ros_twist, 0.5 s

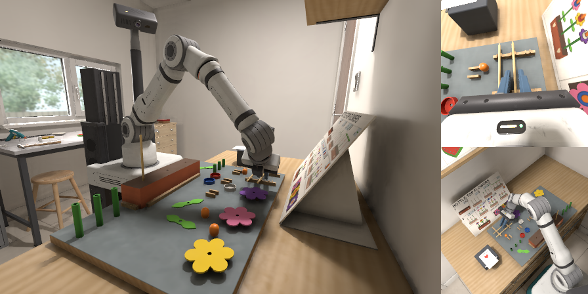R 616 11 40, -5 71 -71, 100 -2 -8, 16. Camera 748 -665 281, -39 90 -21, 91 40 2

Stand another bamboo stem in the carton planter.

twist: {linear: {x: 0.000, y: 0.000, z: -0.002}, angular: {x: 0.00, y: 0.00, z: 0.00}}
gripper: {position: 0.000}
